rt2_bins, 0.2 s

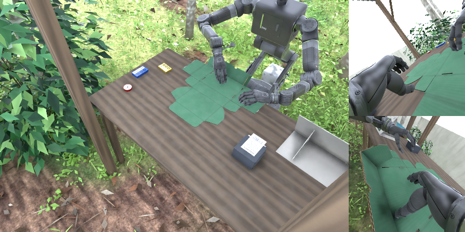R 565 -26 829, 4 28 -96, 70 68 22, 96, tips 16 -12 123, 21 106 124, 4 106 125, -13 107 122, -28 103 103. L 694 207 870, 49 -56 -67, -45 49 -74, 50, tips 15 -16 124, 21 -81 125, 4 -81 125, -12 -81 122, -28 -83 109. Base. Camera 1652 581 1898, -46 -44 -77, -69 73 -1

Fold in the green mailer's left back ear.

0 127 127 123 128 128 128 0 128 128 128 128 128 128 128 128 128 128 128 128 128 128 128 143 127 114 124 125 127 118 128 131 128 128 129 128 128 129 128 128 128 128 128 128 128 128 128 128
